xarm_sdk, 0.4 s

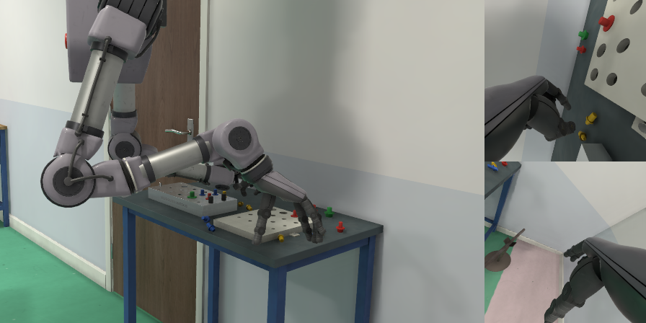R 335 -329 158, 1 -19 -98, 100 8 -1, 96, tips 15 -12 123, 26 105 124, 5 106 125, -16 106 122, -40 102 103. L 446 439 61, 3 64 -77, -97 -17 -19, 12, tips 15 -28 124, 22 -65 126, 5 -44 74, -11 -40 66, -27 -38 59. Base. Camera 21 -1318 500, 21 96 -18, 98 -21 3
right.set_servo_cartesian([334.6, -328.9, 158.4, -179.5, 11.0, 94.9])
right.set_gripper_position(850)
right.move_thumb(15.0, -12.1, 123.1)
right.move_index(25.9, 105.4, 124.4)
right.move_middle(5.0, 106.3, 125.3)
right.move_ring(-16.1, 106.2, 121.7)
right.move_little(-39.7, 102.0, 103.2)
left.set_servo_cartesian([446.1, 439.4, 60.9, -166.4, 37.5, -71.4])
left.set_gripper_position(105)
left.move_thumb(15.0, -27.7, 124.5)
left.move_index(22.1, -65.4, 125.8)
left.move_middle(5.0, -43.7, 74.0)
left.move_ring(-11.3, -40.3, 65.7)
left.move_little(-27.1, -37.7, 59.3)
base.move(0.0, 0.0, 0.0)

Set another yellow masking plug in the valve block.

right.set_servo_cartesian([334.8, -328.7, 158.4, -179.5, 10.8, 94.9])
left.set_servo_cartesian([447.2, 437.2, 37.5, -161.4, 44.9, -53.0])
left.set_gripper_position(113)
left.move_thumb(15.1, -27.2, 124.7)
left.move_index(22.8, -65.5, 125.9)
left.move_middle(5.0, -43.7, 74.1)
left.move_ring(-11.5, -40.4, 65.0)
left.move_little(-27.4, -37.6, 58.8)
base.move(-0.1, 0.2, 0.0)
